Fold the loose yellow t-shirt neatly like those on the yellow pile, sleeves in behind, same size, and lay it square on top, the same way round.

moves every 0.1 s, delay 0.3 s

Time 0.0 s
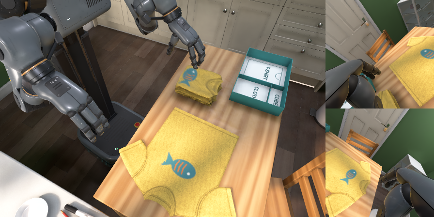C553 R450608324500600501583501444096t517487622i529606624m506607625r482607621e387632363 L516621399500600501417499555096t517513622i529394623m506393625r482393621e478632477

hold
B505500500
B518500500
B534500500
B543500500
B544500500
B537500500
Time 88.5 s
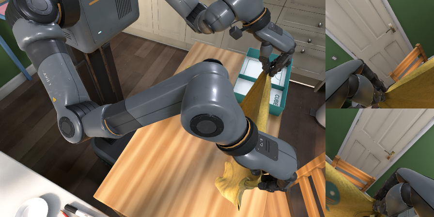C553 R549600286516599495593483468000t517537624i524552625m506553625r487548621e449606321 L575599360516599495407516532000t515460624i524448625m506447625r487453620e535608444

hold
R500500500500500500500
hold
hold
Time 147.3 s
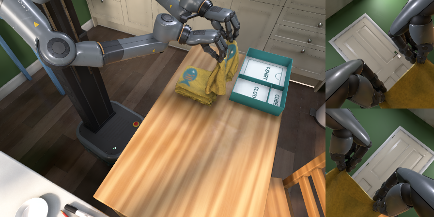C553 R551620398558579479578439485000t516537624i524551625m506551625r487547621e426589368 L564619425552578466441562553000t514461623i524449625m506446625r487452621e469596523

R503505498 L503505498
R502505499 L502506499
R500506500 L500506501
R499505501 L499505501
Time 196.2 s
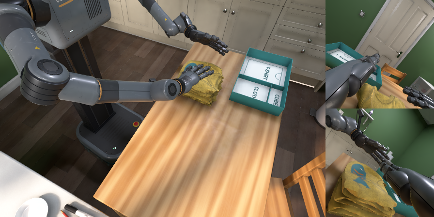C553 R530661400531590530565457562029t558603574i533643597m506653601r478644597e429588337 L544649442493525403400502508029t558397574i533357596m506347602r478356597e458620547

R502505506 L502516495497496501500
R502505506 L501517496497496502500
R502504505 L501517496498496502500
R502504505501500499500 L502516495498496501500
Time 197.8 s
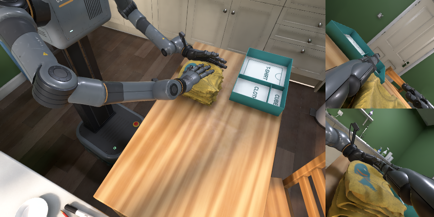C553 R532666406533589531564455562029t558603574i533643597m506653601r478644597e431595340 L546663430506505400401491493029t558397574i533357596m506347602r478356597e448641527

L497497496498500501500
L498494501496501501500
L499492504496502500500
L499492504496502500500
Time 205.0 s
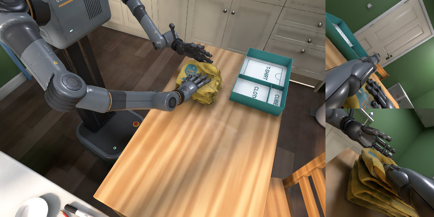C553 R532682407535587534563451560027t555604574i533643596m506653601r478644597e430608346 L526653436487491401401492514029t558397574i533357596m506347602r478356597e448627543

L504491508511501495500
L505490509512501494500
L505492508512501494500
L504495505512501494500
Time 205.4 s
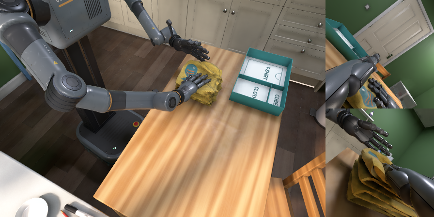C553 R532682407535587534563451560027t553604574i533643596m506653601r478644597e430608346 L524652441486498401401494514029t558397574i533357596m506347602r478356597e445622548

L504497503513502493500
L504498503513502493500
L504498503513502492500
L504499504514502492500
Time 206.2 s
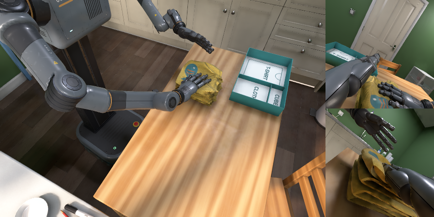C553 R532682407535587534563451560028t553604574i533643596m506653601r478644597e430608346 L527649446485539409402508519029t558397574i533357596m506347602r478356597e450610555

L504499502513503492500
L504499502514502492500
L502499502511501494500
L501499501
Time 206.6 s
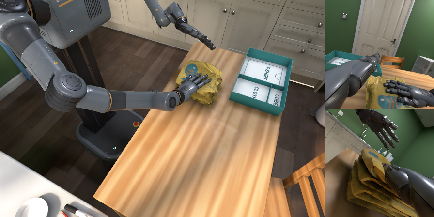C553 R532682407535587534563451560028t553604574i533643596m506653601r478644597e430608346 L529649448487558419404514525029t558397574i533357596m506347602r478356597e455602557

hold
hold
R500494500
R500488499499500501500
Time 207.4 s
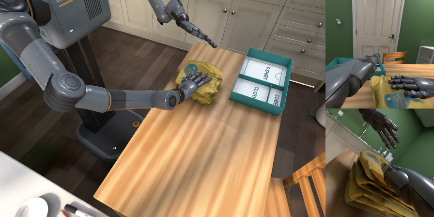C553 R532679407535588533563452561028t553604574i533643597m506653601r478644597e430606345 L530649449491570429406518529029t558397574i533357596m506347602r478356597e458598558

R495486501503505503500t501500500
R490485501505510505500t501499500
R486485501506512506500
R486484501507513506500t500499500
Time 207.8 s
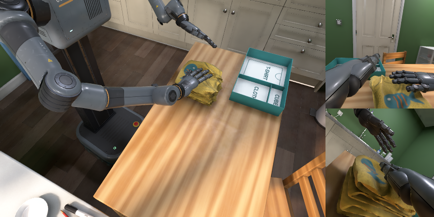C553 R532673407534588533564453560028t558603574i533643597m506653601r478644597e429603342 L530649449491570429406518529029t558397574i533357596m506347602r478356597e458598558

R487485500507513506500t499500500
R488486500507513506500
R488486500507513507500t499501500
R488486500507513506500
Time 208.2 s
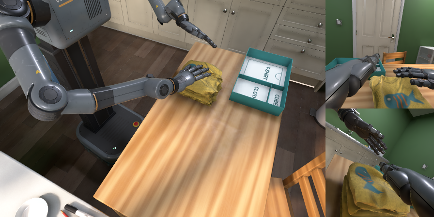C553 R526667408532588535577454544029t559603574i533643597m506653601r478644597e418611339 L530649449491570429406518529029t558397574i533357596m506347602r478356597e458598558

R487485500507513506500t501500500
R487486501507513506500
R491489502508513504500
R495492502509512503500
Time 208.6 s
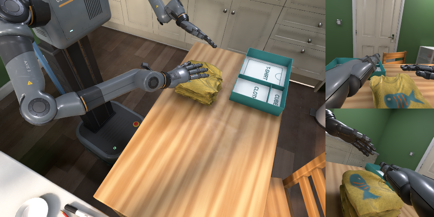C553 R521661408530587538589459522028t558603574i533643597m506653601r478644597e406622341 L530649449491570429406518529029t558397574i533357596m506347602r478356597e458598558

R496494502509512502500
R496494502509513502500
R496494502509513501500
R496494502509513501500
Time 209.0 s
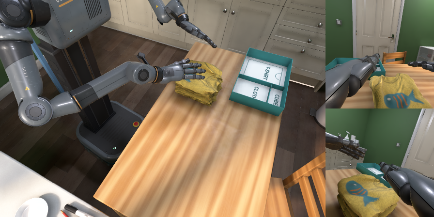C553 R516656408532584543594465500028t558603574i533643597m506653601r478644597e398631347 L530649449491570429406518529029t558397574i533357596m506347602r478356597e458598558

R495494502509513502500
R495494502510512502500
R496494502510512502500
R496494502509513502500
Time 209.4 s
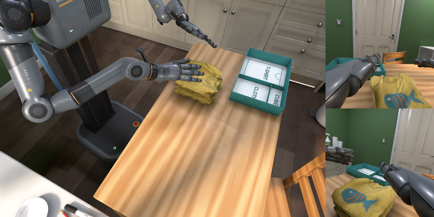C553 R515653409539579548592469476028t558603574i533643597m506653601r478644597e392640358 L530649449491570429406518529029t558397574i533357596m506347602r478356597e458598558

R495494502509513501500
R495495502509512501500
R497497501505507501500
hold
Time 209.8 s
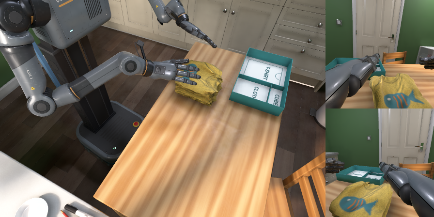C553 R513651410546573551586477455028t558603574i533643597m506653601r478644597e387647370 L530649449491570429406518529029t558397574i533357596m506347602r478356597e458598558

R501500500500500500500
hold
B501500500
B510500500
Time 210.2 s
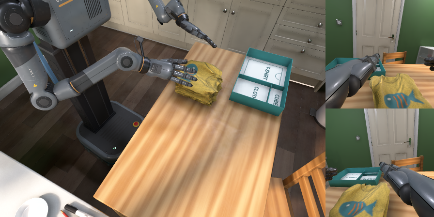C553 R511649411551569551581482444028t558603574i533643597m506653601r478644597e384649378 L530649449491570429406518529029t558397574i533357596m506347602r478356597e458598558

B524500500
B537500501
B541500501
B535500500
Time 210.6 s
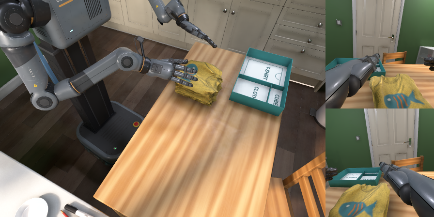C553 R512649410551569551581482444028t558603574i533643597m506653601r478644597e386649377 L531649449491570429406518529029t558397574i533357596m506347602r478356597e459598557

B520500500
hold
hold
hold
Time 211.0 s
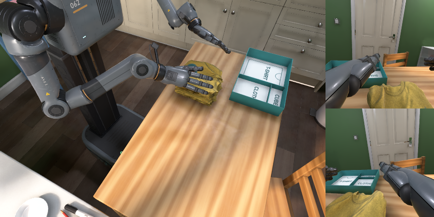C553 R527650400550570552581483444028t558603574i533643597m506653601r478644597e399649368 L546650438491570429406517529029t558397574i533357596m506347602r478356597e472598548

hold
hold
hold
hold
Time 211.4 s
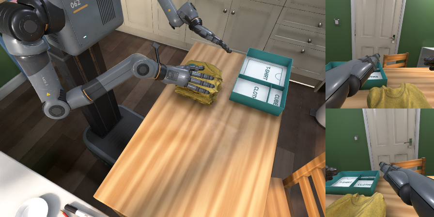C553 R527649401551569551581482444028t558603574i533643597m506653601r478644597e400649368 L545649439491570429406518529029t558397574i533357596m506347602r478356597e473598548

hold
hold
R501501499500499500500 L501501500500501500500
R499502498497494499500 L503503507501506497500
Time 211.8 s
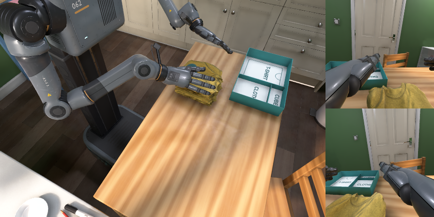C553 R527649400550569551581482444028t558603574i533643597m506653601r478644597e400649368 L546649439491570429406518529029t558397574i533357596m506347602r478356597e474598548

R496503497493489498500 L504506514502510493500
R495504497492486497500 L505507517503512492500
R495505497492486497500 L506507516503513492500
R496505496492486497500 L506508516503513492500
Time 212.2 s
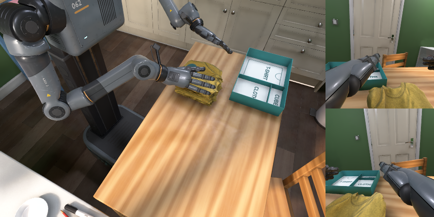C553 R527650400549570552583481448028t558603574i533643597m506653601r478644597e400649365 L546650440490570430407519533029t558397574i533357596m506347602r478356597e475596548

R496505496492486497500 L505508516503513492500
R495505496492486497500t499500500 L505508517503513492500
R495505496492486497500 L505508517503513493500
R495505496492486497500 L505508517503513493500
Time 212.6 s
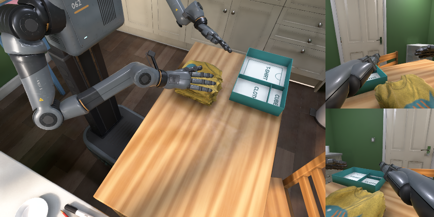C553 R525652398541575552591471469028t558603574i533643597m506653601r478644597e400643351 L549653447486575435418529550029t558397574i533357596m506347602r478356597e479589548

R495505497493486498500 L506507516503513492500
R496505497493486498500 L506508516503513492500
R496505496492486498500 L505508516503513493500
R495505496492486497500 L505507517502512493500
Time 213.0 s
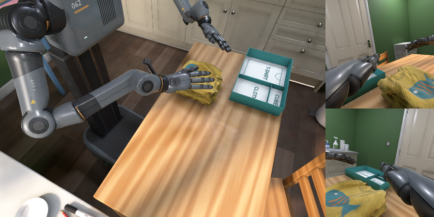C553 R523654397535579550593464493028t557603574i533643597m506653601r478644597e402634337 L551657455483580442434535567029t558397574i533357596m506347602r478356597e484585547

R496505497493486497500 L505508515502512492500
R501507497494486496500 L507511509500512493500
R507508498496486495500 L509513504499512494500
R510509498497486495500 L510515501498512494500
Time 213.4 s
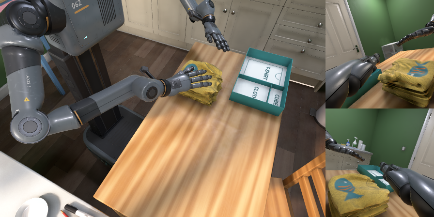C553 R521656395528584547590461517028t557603574i533643597m506653601r478644597e407620326 L553660462482584448453539579029t558397574i533357596m506347602r478356597e489584545

R511509497497486495500 L509516500497511494500
R510509496497487495500 L509515500497511494500
R510508496497487494500 L509514501497511493500
R510508496497487494500e539469512 L509514500497511493500
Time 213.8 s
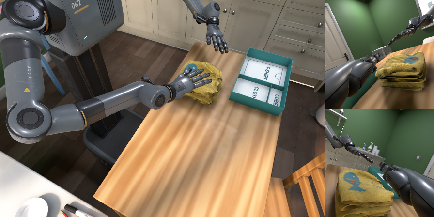C553 R523659394524585547581456538028t557603574i533643597m506653601r478644597e419604319 L557666465482585451473544586029t558397574i533357596m506347602r478356597e494591541

R510508496497487495500 L508515500497511494500
R510508497497486495500 L509515500498512494500
R510508498497486494500 L509515500498511494500
R510509498497487494500 L509515500497511494500
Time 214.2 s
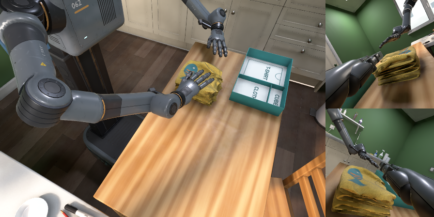C553 R528662393523585547567451555028t557603574i533643596m506653601r478644597e437585321 L561672466483584449492550586029t558397574i533357596m506347602r478356597e500602534

R510508498497487494500 L509515501497511494500
R511508497497486494500 L509514500498511494500
R510508498497487495500 L508513500498511494500
R506505499498493497500 L505508499499507496500
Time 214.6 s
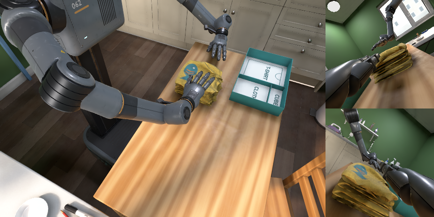C553 R533666392521585548549448570028t557603574i533643597m506653601r478644597e449582328 L565679466482584449512554584029t558397574i533357596m506347602r478356597e506611524

L501503499500502499500
hold
R498499500500500500500 L499499501
hold
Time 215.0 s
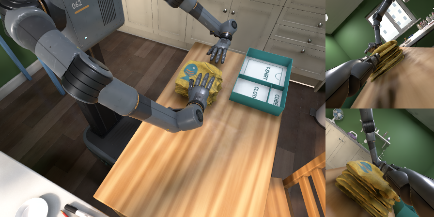C553 R537668391519586548532448579028t557603574i533643597m506653601r478644597e456585336 L568684466481584449529555579029t558397574i533357596m506347602r478356597e513616511

R501500500
hold
hold
R503500507 L499502499
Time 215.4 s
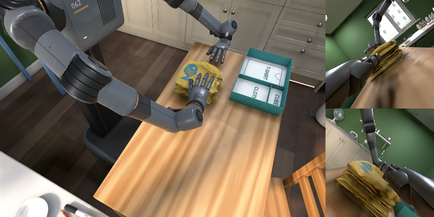C553 R536668391519586548532448579028t557603574i533643597m506653601r478644597e456585335 L568684466481584449529554579029t558397574i533357596m506347602r478356597e513617511

R507500515 L499506497
R508501519 L500508497
R508501518 L500508498
R508500518 L499508498
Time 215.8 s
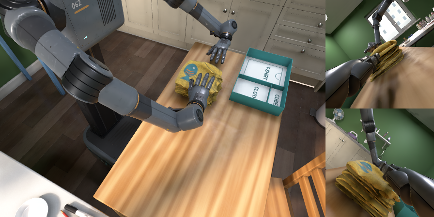C553 R537668392519586548532448579028t557603574i533643597m506653601r478644597e456585336 L568684466481584449529554579029t558397574i533357596m506347602r478356597e513617511

R508500518 L498507497
R508500518 L499507497
R509500517 L499507497
R508501517e508502512 L498505495
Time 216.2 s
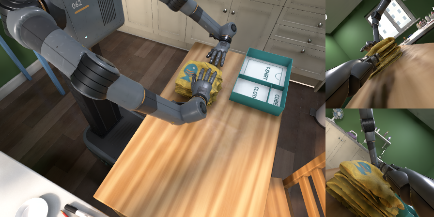C553 R541669400519586548532449579028t557603574i533643597m506653601r478644597e459587340 L568688465481584449529555579029t558397574i533357596m506347602r478356597e513619507

R507502516 L497502493
R507502515 L496500493
R507503515 L495500493
R508503515 L496500492
